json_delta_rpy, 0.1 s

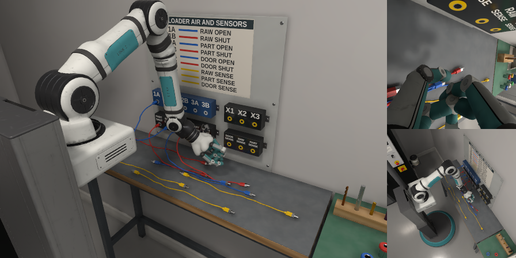R 567 -157 972, 34 -62 -71, -73 -64 22, 21, tips 0 -14 145, -14 4 120, 15 22 108, -8 12 147, 20 7 92. Base. Camera -322 -642 1646, 73 51 -46, 56 -83 -4

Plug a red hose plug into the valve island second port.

{"arm": {"position": {"x": -3.2, "y": -13.9, "z": -10.3}, "rotation": {"roll": -0.3, "pitch": -0.3, "yaw": -3.8}}}
